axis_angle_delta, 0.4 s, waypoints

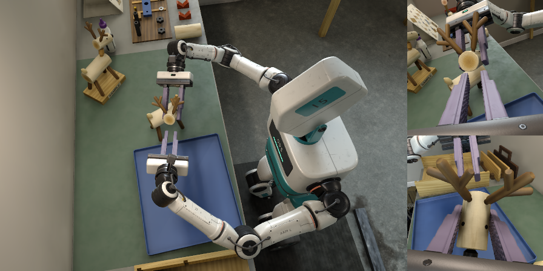R 496 -205 254, 29 88 -38, 91 -37 -16, 43. L 514 -115 282, -20 -91 -37, -96 26 -11, 19. Base. Camera 510 427 1324, -9 -44 -89, -97 23 -1

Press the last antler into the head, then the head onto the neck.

right position: -2.4 -11.4 2.8; rotation: -0.13 -0.04 -0.99 25.0; gripper: 3.3
left position: 2.4 -4.6 -5.5; rotation: 0.00 0.63 0.78 24.1
base: 0.0 0.0 0.0
